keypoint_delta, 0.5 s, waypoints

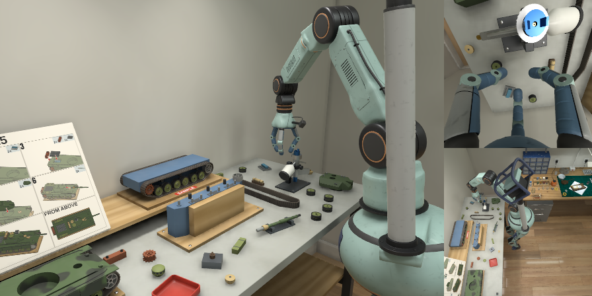R 240 406 1344, 1 100 -4, -99 0 -15, 43, tips 0 -30 147, 26 15 146, -25 15 146. Base. Camera 530, 0 28 96, 100 0 0

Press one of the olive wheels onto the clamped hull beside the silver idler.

R539558554506500487496502506t500500500i500500500m500500500 B500500500
